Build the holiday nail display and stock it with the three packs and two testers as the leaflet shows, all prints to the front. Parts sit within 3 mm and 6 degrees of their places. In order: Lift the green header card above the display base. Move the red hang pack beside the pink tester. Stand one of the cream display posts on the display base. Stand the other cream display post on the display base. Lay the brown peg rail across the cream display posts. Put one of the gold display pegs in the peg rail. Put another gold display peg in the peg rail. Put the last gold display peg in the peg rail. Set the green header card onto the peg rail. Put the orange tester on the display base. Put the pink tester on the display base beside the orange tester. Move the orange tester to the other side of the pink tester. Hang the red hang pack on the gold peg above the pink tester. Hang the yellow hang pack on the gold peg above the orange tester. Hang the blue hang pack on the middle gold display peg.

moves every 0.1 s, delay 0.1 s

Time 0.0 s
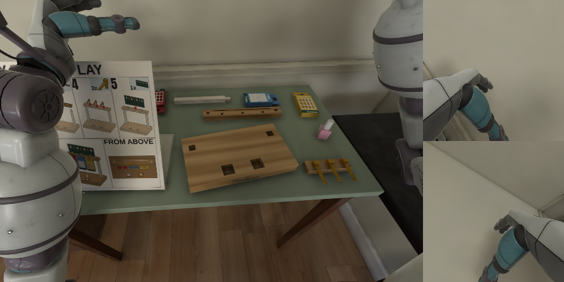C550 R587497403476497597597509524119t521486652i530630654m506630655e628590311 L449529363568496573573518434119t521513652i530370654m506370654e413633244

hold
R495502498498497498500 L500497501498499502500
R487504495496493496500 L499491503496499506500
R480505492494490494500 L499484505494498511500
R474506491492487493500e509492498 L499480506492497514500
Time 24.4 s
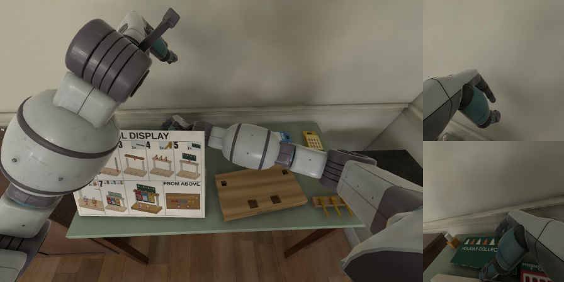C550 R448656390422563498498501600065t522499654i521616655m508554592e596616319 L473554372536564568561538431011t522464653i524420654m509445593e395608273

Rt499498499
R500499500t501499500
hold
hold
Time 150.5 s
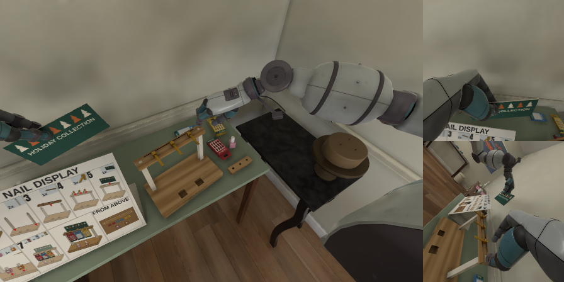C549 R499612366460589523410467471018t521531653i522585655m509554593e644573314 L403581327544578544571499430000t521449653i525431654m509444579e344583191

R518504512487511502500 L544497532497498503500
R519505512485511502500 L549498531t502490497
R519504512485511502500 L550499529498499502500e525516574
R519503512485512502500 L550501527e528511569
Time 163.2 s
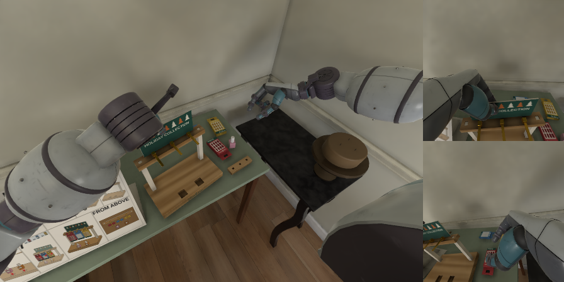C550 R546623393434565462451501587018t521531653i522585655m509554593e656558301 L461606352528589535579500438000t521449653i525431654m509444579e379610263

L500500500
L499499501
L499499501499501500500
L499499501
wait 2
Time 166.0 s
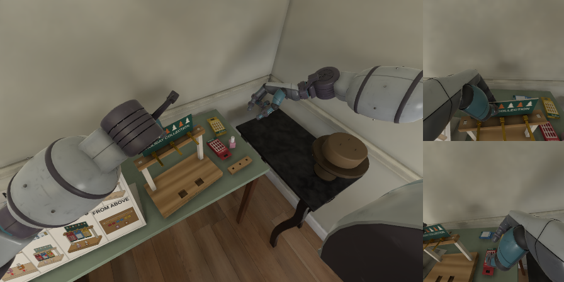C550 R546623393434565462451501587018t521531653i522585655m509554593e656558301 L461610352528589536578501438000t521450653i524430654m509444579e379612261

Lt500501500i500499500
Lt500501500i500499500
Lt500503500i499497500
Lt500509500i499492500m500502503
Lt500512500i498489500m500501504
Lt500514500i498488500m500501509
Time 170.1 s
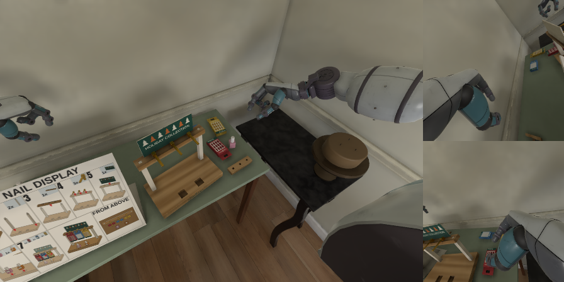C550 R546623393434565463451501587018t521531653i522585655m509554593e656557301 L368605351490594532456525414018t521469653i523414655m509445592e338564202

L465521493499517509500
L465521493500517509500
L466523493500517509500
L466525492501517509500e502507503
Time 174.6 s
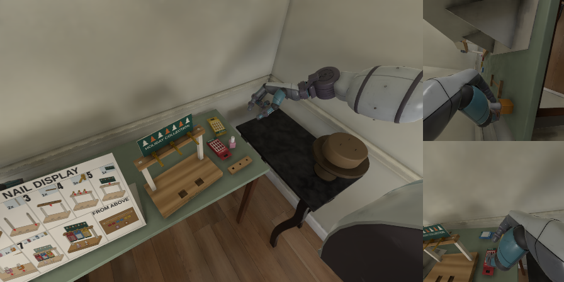C550 R546623392434565462451501587018t521531653i522585655m509554593e656557301 L313668338500571570401509492006t522461653i524424655m509445592e349594218

Lt500501500i500501500
Lt500496499i501504499m500500499
Lt501492498i502509497m500501496
L500498500t501489497i502511496
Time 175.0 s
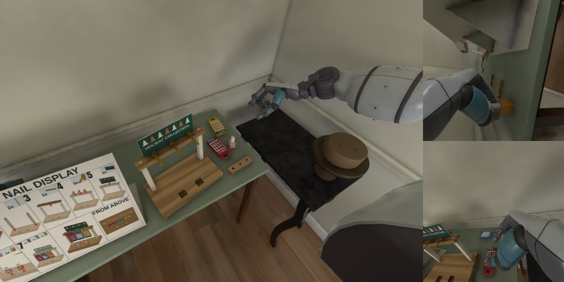C550 R546623392434565462451501587018t521531653i522585655m509554593e656557301 L313668338500571570401509492005t522461653i524426655m509445592e349594218

L500487500m500500496
L500472499t501488497i501510497m500500496
L501458498t501489497m500500496e489479480
L504450498500499501500m500500496e487474477
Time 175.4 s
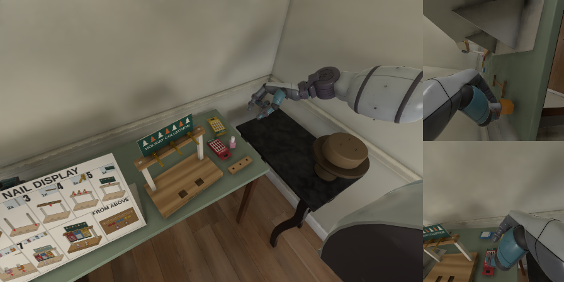C550 R546623392434565462451501587018t521531653i522585655m509554593e656557301 L313662337500571570401509491003t522459653i525427654m509446587e348592215

L512447501499498504500e487472472
L521449505498496507500m500500496e488471470
L531456509497494509500e489471472
L537458512496493512500m500500497
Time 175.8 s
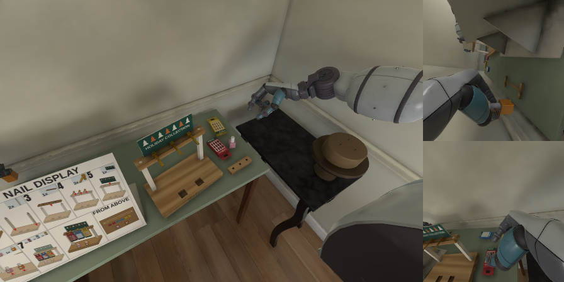C550 R546623393434565462451501587018t521531653i522585655m509554593e656558301 L317641338493572569401502487002t522459653i524426655m509446583e342580204

L541462513497492512500m500499498
L543463514498492512500
L544467515500492510500
L544469517503492508500
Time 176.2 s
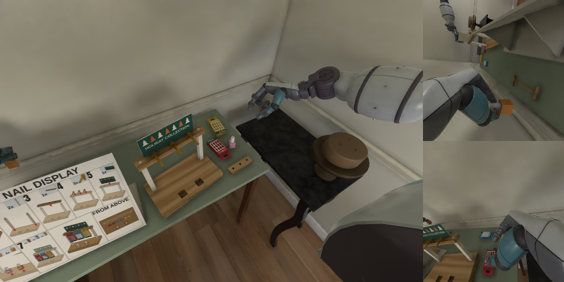C550 R546623392434565462451501587018t521531653i522585655m509554593e656558301 L333624343472572563404484476003t522459653i524426655m509445579e339569196

L546473517506492506500
L547475517509492505500
L547477518511493503500e500501507
L548479519512493502500
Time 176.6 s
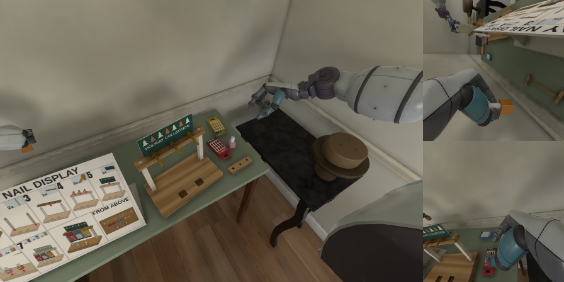C550 R546623392434565462451501587018t521531653i522585655m509554593e656558301 L352612350456563564410476463003t522459653i524426655m509445579e338567198

L548481519514493501500
L548482519515493501500
L548484519516494501500
L549485520517494500500
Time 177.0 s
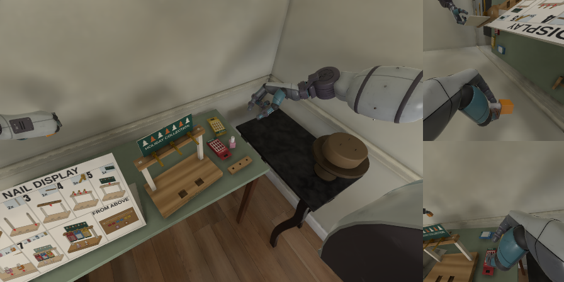C550 R546623392434565462451501587018t521531653i522585655m509554593e656558301 L373603359448550570415483450003t522459653i524426655m509445579e340573204

L550486520517494500500
L550486518518493500500
L551488515518492499500
L553490512517492499500
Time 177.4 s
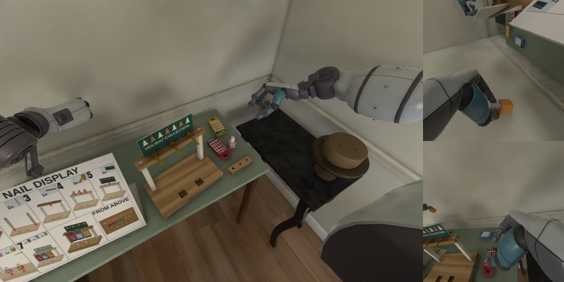C550 R546623392434565462451501587018t521531653i522585655m509554593e656557301 L394595367442532575420497440003t522459653i524426655m509445579e349594215

L554490508516492499500
L555492504516491499500
L556494498514491499500
L556496493513490498500
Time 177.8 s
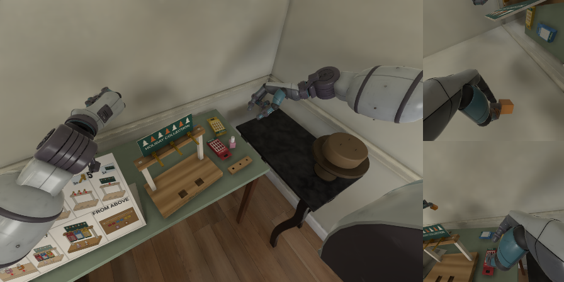C550 R546623392434565462451501587018t521531653i522585655m509554593e656557301 L416589370435517574428515433003t522459653i524426655m509445579e370621227

L555497488511490498500
L554499484510490497500
L553501480508490497500
L551503476506490497500
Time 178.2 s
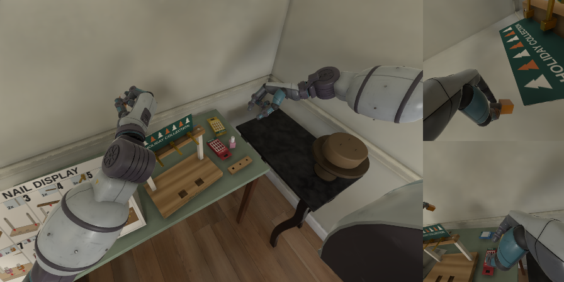C550 R546623392434565462451501587018t521531653i522585655m509554593e656557301 L439587365426508567438530428003t522459653i524426655m509445579e399642233

L550504473505491496500
L548505470504491496500e561520491
L546507467503491495500e558516489
L544509466502490495500e557514486
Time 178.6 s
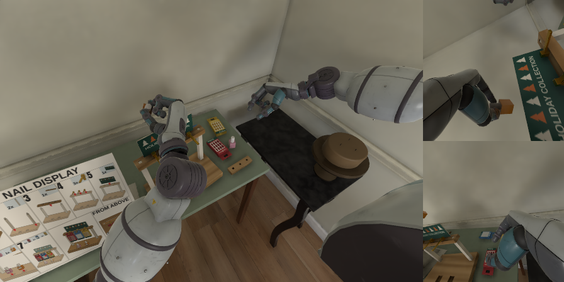C550 R546623393434565462451501587018t521531653i522585655m509554593e656558301 L459587353419509557450540423003t522459653i524426655m509445579e427653232

L542513466501490494500e558512483
L540514465500489493500e557509482
L537521465498488491500e552505482
L532526466497487490500e533501495
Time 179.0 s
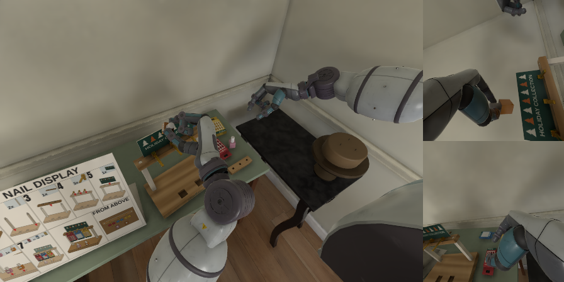C550 R546623393434565462451501587018t521531653i522585655m509554593e656558301 L477592338413516546466547419003t522459653i524426655m509445579e451658225

L521532470495486489500e510497511
L510537476493486488500e498497518
L498541483491487486500e501499508
L490543488490488486500e504501496
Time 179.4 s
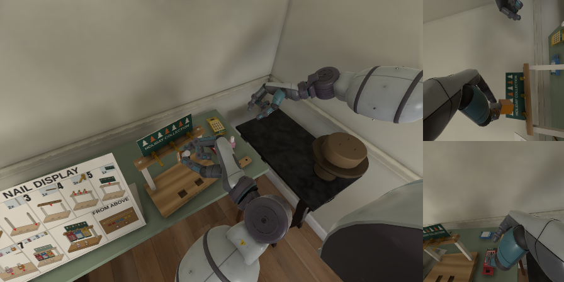C550 R546623393434565463451501587018t521531653i522585655m509554593e656558301 L485605324410532528489546412003t522459653i524426655m509445579e457658226

L483544491489489486500e505502487
L478544494489490486500e506503482
L475545496489491486500e506504479
L473545498489491486500e505503481
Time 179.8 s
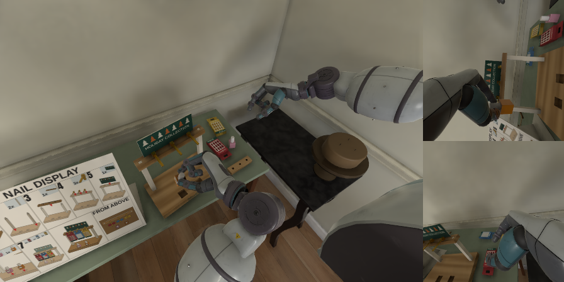C550 R546623393434565463451501587018t521531653i522585655m509554593e656558301 L479624320415553508511533406003t522459653i524426655m509445579e458659222

L472544499490491486500e503502483
L474543499491492487500e502502485
L479538501493494490500
L484533504496497494500
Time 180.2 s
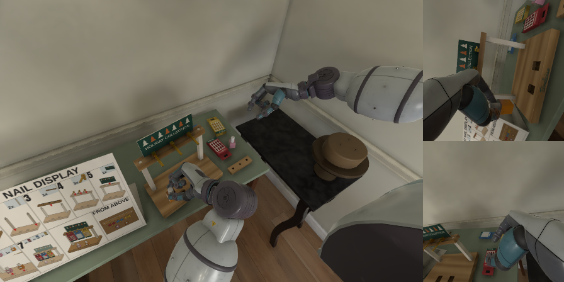C550 R546623393434565463451501587018t521531653i522585655m509554593e656558301 L468644318428568489529515405003t522459653i524426655m509445579e460660214

L488527507499499497500
L492522507
L496512505
L499504502500500500500
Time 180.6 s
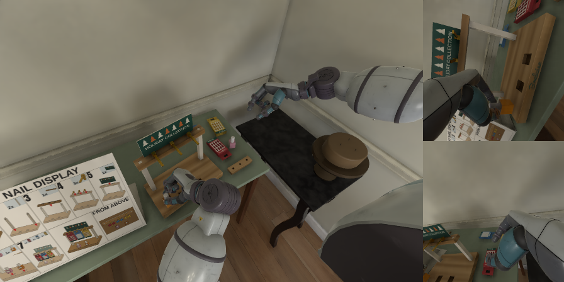C550 R546623393434565463451501587018t521531653i522585655m509554593e656558301 L463656320432571484532509406003t522459653i524426655m509445579e459660211

hold
hold
hold
L499503500501500500500
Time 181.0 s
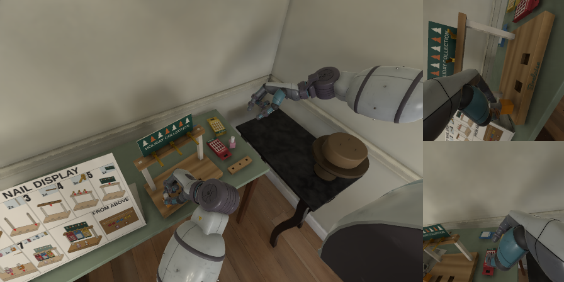C550 R546623393434565462451501587018t521531653i522585655m509554593e656558301 L462657321432571484532509406003t522459653i524426655m509445579e459660211

L498507501
L498509501
L499507501
Le494500499
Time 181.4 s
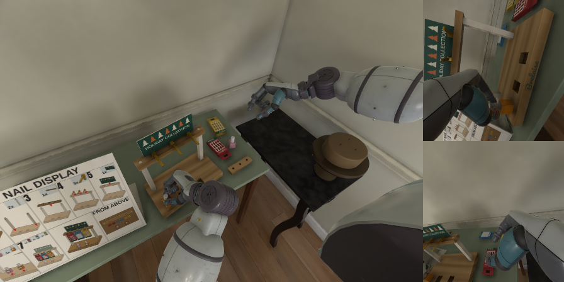C550 R546623393434565462451501587018t521531653i522585655m509554593e656558301 L462660321432572484533510406003t522459653i524426655m509445579e458660210

L500501500
hold
hold
R496510503501501497500 Lt501495499i501506499
R491522506503501494500 Lt501500500i500501500
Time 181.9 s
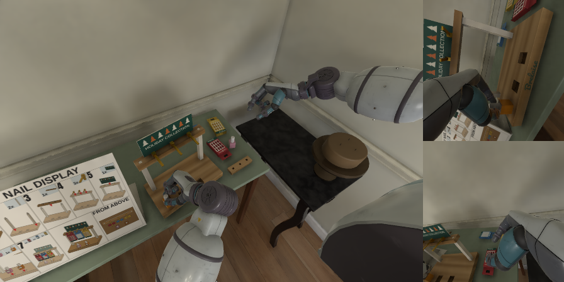C550 R546623393434565462451501587018t521531653i522585655m509554593e656558301 L462660321432572484532510406003t521459653i524426655m509445579e457660210

R486532509504502492500e490515512 Lt500501500i500499500
R484538512505503491500e488516514 Lt500501500
R483540513506503490500 Lt500501500i500499500
R483540511506503490500 L501498500t500501500
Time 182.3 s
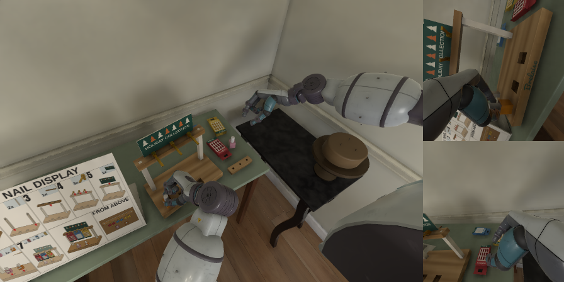C550 R541636396440573467454502589018t521531653i522585655m509554593e652564305 L462660321432572484532510406005t521461653i524425655m509445579e457660210

R485537508505502491500 L508489502t500505500i499495500m500500501
R488534503504502494500 L516480502501500499500t500507500i499493499m500501506
R491527500502501497500 L523475497502500496500t500505500m500501505e511497512
R494522497 L525479488503500492500t501502500i500496500m500500509e506498503
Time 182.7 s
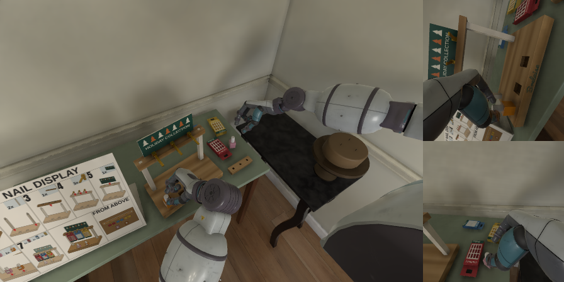C550 R535652400448581474456501590018t521531653i522585655m509554593e647572310 L465656322432572485533510406011t521465653i523421655m509445581e461660212

R497511499 L516493476505499487500m500500506e503501480
L505509465506499484500m500500506e498503455
L493516463507499482500e489502444
R500498499 L486515467507499482500m499500503e474499447
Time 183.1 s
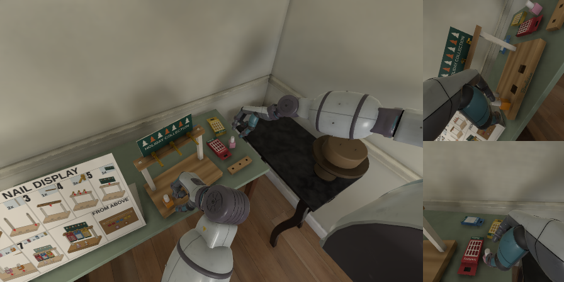C550 R533659399449582474456502590018t521531653i522585655m509554593e644575311 L472654312446584490535511407015t521467653i523416655m509446590e461660204

L479515472507499482500e466496449
L473515476507499482500m500500501e466493448
L467514479507499482500e473489444
L462512482507499482500e475485443
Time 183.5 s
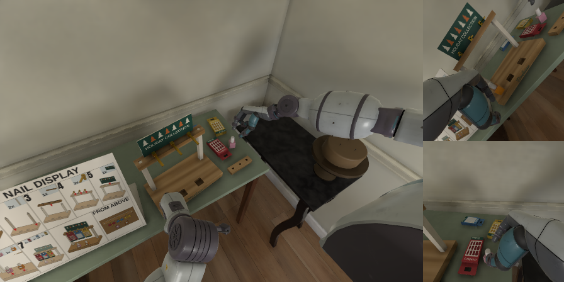C550 R533658399449582474456501590018t521531653i522585655m509554593e645575311 L465660301471596499538511408015t522467653i523416655m508446593e449659182

L459511483508499482500e467481447
L456512484508499483500e458477449
L453511485508499483500e453472450
L450507485508499482500
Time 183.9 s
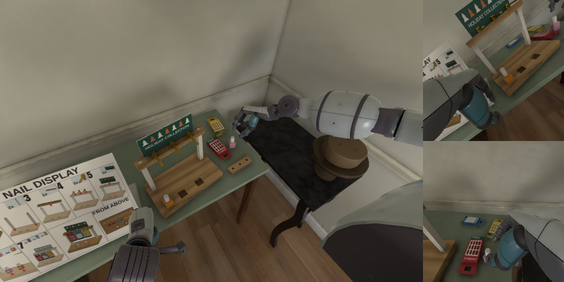C550 R533659399449582474456501590018t521531653i522585655m509554593e645575311 L449666294497600509542509410015t522467653i523416655m509446593e435651160

L448504481508499482500
L447499479508499483500
L448490477507499484500
L450483476506499486500
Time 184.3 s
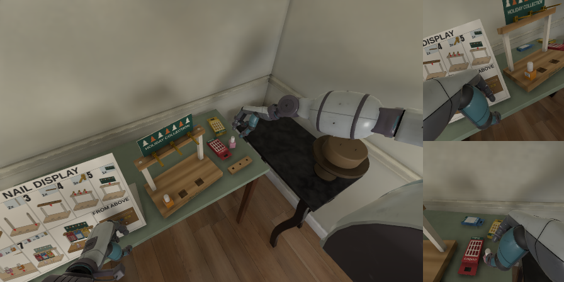C550 R533658399449582474456501590018t521531653i522585655m509554593e645575311 L429667287523595520545508411015t522467653i523416655m509446593e413634139

L453478474505499488500
L455476473504499489500
L458476474504499489500e473440470
L459477474505499489500e492453471
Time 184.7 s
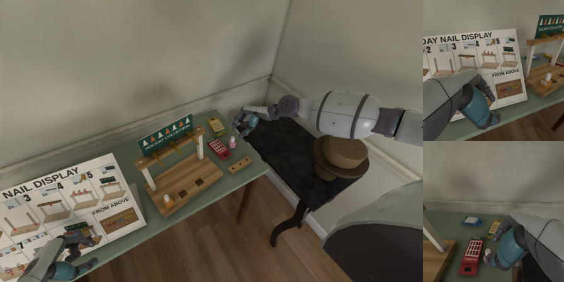C550 R533658399449582474456501590018t521531653i522585655m509554593e645575311 L410657276540588527547505412015t522467653i523416655m509446593e394608123

L461479473505499489500e495454474
L463481474504499490500e493455479
L462482475504499490500e508478483
L460481473504499488500e523500484
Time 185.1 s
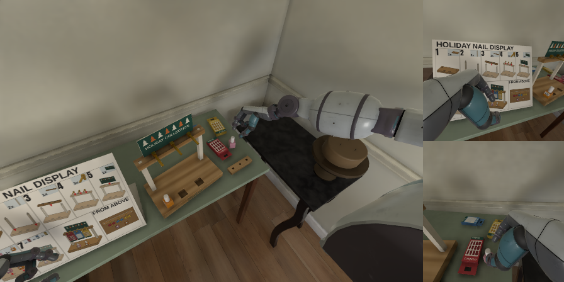C550 R533658399449582474456501590018t521531653i522585655m509554593e645575312 L394647266553578533549504413015t522467653i523416655m509446593e389587113

L463482473505500488500e526510487
L469484477504500490500
L479489484503500493500
L490497492
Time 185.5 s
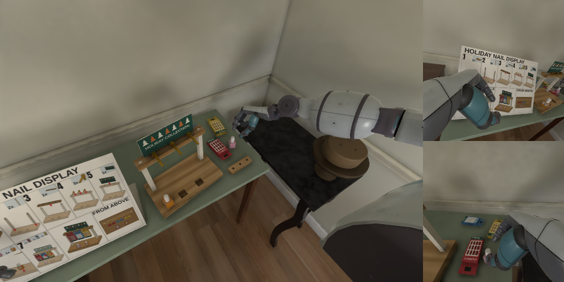C550 R533658399449582474456501590018t521531653i522585655m509554593e645575312 L378638256564567538550501413015t522467653i523416655m509446593e397588108

hold
hold
hold
hold
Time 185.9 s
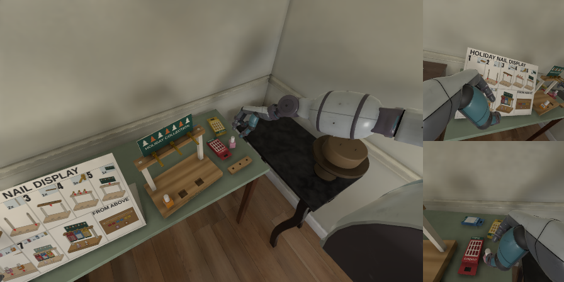C550 R533658399449582474456501590018t521531653i522585655m509554593e645575311 L376637254566564539550501413015t522467653i523416655m509446593e399590107

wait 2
R496509498
R492516496
R491520495500500501500
R493516497
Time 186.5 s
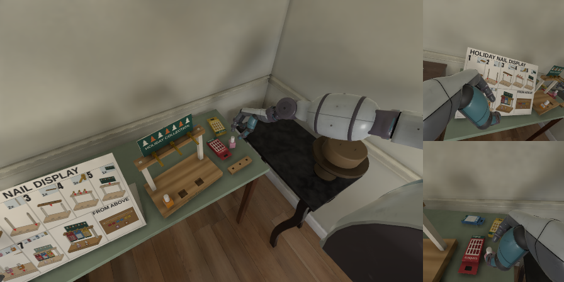C550 R532662398449582474456501590018t521531653i522585655m509554593e644577312 L376637254566564539550501413015t522467653i523416655m509446593e399590107

R495514497
R497511498
hold
R500502500
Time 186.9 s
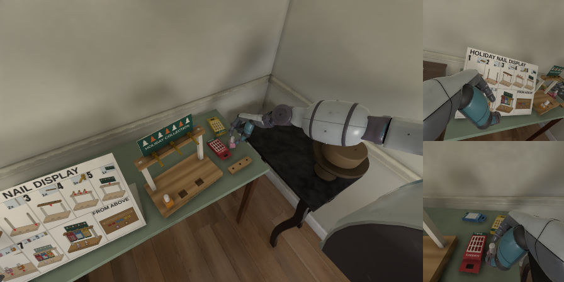C550 R529668397448582474456501590018t521531653i522585655m509554593e642581312 L376637254566564539550501413015t522467653i523416655m509446593e399590107

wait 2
Rt500501500i500499500
Rt500505500i501495500
hold
Rt500505500i501495500
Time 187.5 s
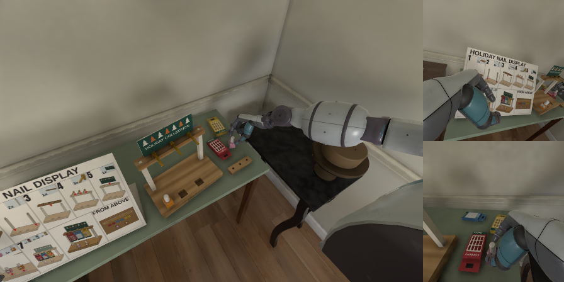C550 R529668397449582474456501590016t521532653i523584655m509554593e642581312 L376637254566564539550501413015t522467653i523416655m509446593e399590107

Rt500504500i500496500
Rt500504500i500496500
Rt500504500i500496500
Rt500504500i501495500
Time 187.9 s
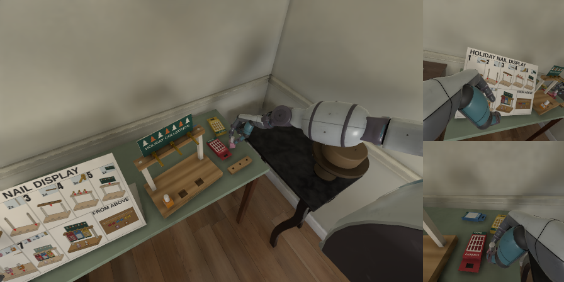C550 R529668397449582474456501590008t522538653i523578655m509554593e642581312 L376637254566564539550501413015t522467653i523416655m509446593e399590107

Rt500504500i501495500
Rt499500500i500499500
Rt500504498i500496498m500500499
Rt501509497i501492497m500499496
